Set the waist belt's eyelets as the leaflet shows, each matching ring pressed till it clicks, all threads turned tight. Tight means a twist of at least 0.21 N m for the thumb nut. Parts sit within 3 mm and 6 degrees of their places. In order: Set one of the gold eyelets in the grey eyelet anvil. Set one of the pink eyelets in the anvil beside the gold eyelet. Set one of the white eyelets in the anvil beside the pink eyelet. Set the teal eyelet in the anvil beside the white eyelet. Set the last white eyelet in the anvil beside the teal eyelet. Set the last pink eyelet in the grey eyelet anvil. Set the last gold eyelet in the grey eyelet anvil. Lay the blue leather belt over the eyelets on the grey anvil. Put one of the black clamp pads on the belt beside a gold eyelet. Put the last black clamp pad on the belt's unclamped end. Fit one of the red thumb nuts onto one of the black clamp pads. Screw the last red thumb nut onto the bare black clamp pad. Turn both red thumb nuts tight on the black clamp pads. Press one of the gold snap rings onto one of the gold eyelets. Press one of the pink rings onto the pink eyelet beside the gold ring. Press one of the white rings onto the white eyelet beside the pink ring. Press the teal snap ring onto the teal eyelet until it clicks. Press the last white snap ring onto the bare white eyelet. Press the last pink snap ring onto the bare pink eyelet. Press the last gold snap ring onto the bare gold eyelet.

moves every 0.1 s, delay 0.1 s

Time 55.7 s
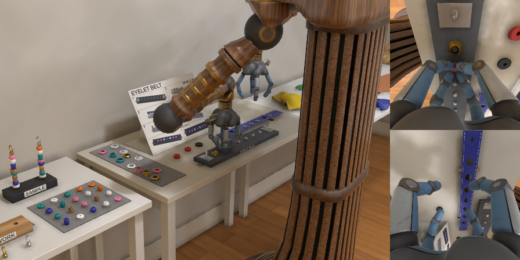C523 R575702868500600500503500400096t500442679i558500678m500558678r442500678e654563871 L531726758500600500400500497016t500518679i519500679m499482680r481500680e476661670

Lt500505499i503500499m501496498r496500499
L500497498t500507500i505500500m501494499r494500500
L499484498500499500500t500506500i506500500m500493500r494500500
L494473496500498500500i504500501m500496501r496500501
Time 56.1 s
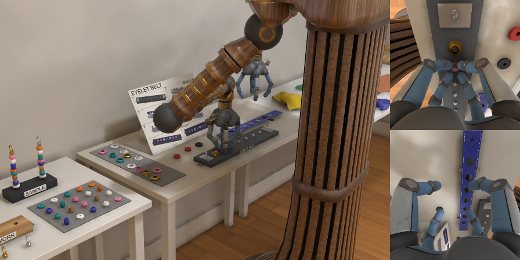C523 R575702868500600500503500400096t500442679i558500678m500558678r442500678e654563871 L531725758500600500400500497026t500523679i522500679m500478678r477500679e475661670

L479474489500497500500t500501500
L464480482500497500500
L456489478500497500500
L454495477500497500500i499500500r501500500
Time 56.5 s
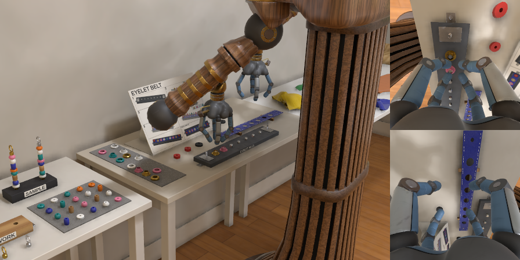C523 R575702868500600500503500400096t500442679i558500678m500558678r442500678e654563871 L520715753500600500400500492030t500525679i525500679m500475679r475500679e471656664

L454498477500497500500e493484462
L454499477499497500500e495484464
L454500478499497500500e496483467
L453500478500497501500e497483468
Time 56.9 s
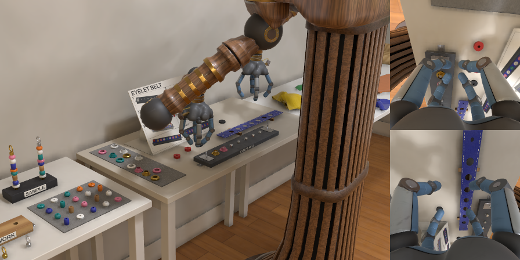C523 R575702868500600500503500400096t500442679i558500678m500558678r442500678e654563871 L499715743501600500401501488030t500525679i525500679m500475679r475500679e467648646

L453500478500497501500e498484470
L453500478500497500500
L452499482500497500500
L451499487500497501500
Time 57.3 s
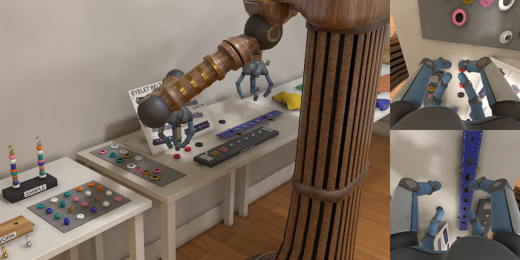C523 R575702868500600500503500400096t500442679i558500678m500558678r442500678e654563871 L478715734501600500401501483030t500525679i525500679m500475679r476500679e467641632

L450499495500497501500
L451500504500497500500
L453500513500497501500
L456501521500497501500
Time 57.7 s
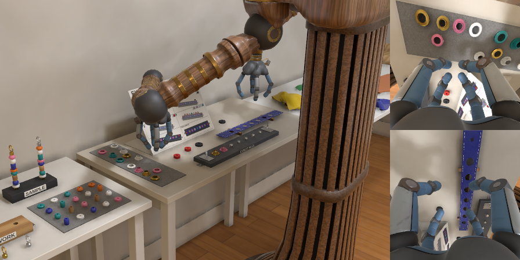C523 R575702868500600500503500400096t500442679i558500678m500558678r442500678e654563871 L455715734501600500402501479030t500525679i525500679m500475679r476500679e464636630

L462506522
L470511518501499501500
L484514509
L497514502
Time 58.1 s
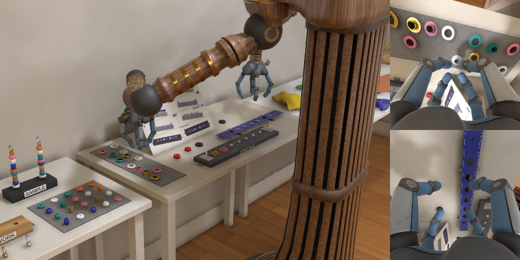C523 R575702868500600500503500400096t500442679i558500678m500558678r442500678e654563871 L439718743501600500403501476030t500525679i525500679m500475679r476500679e460635641

L502509499
L501503499500499501500
hold
hold
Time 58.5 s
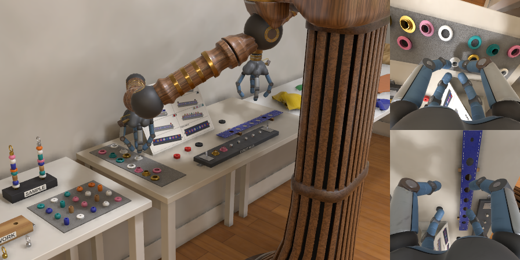C523 R575702868500600500503500400096t500442679i558500678m500558678r442500678e654563871 L439722743500600500403500475030t500525679i525500679m500475679r476500679e460636642

hold
hold
L501505498
L501510497
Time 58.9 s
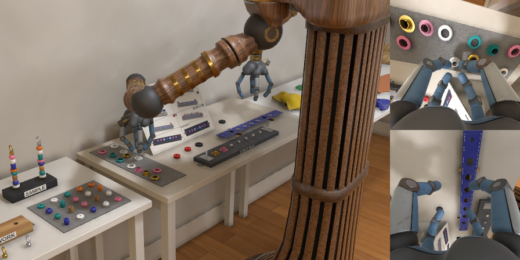C523 R575702868500600500503500400096t500442679i558500678m500558678r442500678e654563871 L439722743500600500403500475030t500525679i525500679m500475679r476500679e460636642

L500513498
L500514499
L501512499
L501509499t500498500i496500500m500503500r504500500
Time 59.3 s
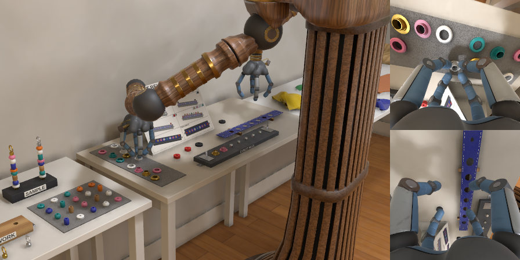C523 R575702868500600500503500400096t500442679i558500678m500558678r442500678e654563871 L439728743500600500403500475030t500525679i525500679m500475679r476500679e462639643

L501506499t500495500i494500500m500505500r506500500
L500503499m500505500r506500500
L500501499t500495500i494500499m500506499r506500499
Lt500495500i494500499m500506499r506500499
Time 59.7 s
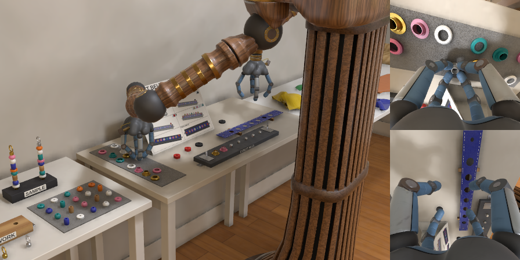C523 R575702868500600500503500400096t500442679i558500678m500558678r442500678e654563871 L439731743500600500403500475021t500521679i520500679m500480679r481500680e462640643

Lt500495500i499500499m500505500r502500499
Lt500499499i496500498m500503498r504500498
Lt500496497i491500495m500508495r509500495
hold
L501499498
